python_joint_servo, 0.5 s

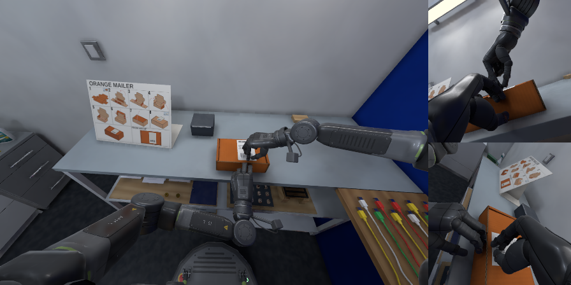R joints 99 56 -113 109 109 -30 -29, 447 -142 937, 6 13 -99, 39 91 14, 2, tips 13 37 121, 26 52 126, 3 56 126, -10 41 62, -21 40 56. L joints 42 2 -101 95 -57 -94 109, 402 -134 893, 84 -25 -48, -52 -13 -84, 25, tips 15 -27 125, 24 -66 125, 6 -69 127, -10 -41 66, -21 -39 60. Torso joints 310. Base. Head 1 45. Camera 87 -1 1402, 69 1 -73, 2 -100 0
right.servo_j([1.722, 0.973, -1.970, 1.898, 1.901, -0.526, -0.498])
right.gripper.move(0.002)
right.move_thumb(0.013, 0.037, 0.121)
right.move_index(0.026, 0.052, 0.126)
right.move_middle(0.003, 0.056, 0.126)
right.move_ring(-0.010, 0.041, 0.062)
right.move_little(-0.021, 0.040, 0.056)
left.servo_j([0.736, 0.031, -1.770, 1.652, -1.000, -1.645, 1.894])
left.gripper.move(0.025)
left.move_thumb(0.015, -0.027, 0.125)
left.move_index(0.024, -0.066, 0.125)
left.move_middle(0.006, -0.069, 0.127)
left.move_ring(-0.010, -0.041, 0.066)
left.move_little(-0.021, -0.039, 0.060)
torso.move(0.310)
base.move(0.000, 0.000, 0.000)
head.move(0.016, 0.785)

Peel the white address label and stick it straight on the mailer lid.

right.servo_j([1.799, 1.139, -1.872, 1.934, 2.024, -0.728, -0.603])
right.gripper.move(0.035)
right.move_thumb(0.014, 0.022, 0.123)
right.move_index(0.025, 0.071, 0.126)
right.move_middle(0.005, 0.071, 0.126)
right.move_ring(-0.010, 0.041, 0.065)
right.move_little(-0.021, 0.040, 0.059)
left.servo_j([0.725, 0.246, -1.716, 2.023, -1.046, -1.674, 1.724])
left.gripper.move(0.024)
left.move_index(0.024, -0.066, 0.126)
left.move_middle(0.006, -0.067, 0.126)
left.move_ring(-0.010, -0.041, 0.065)
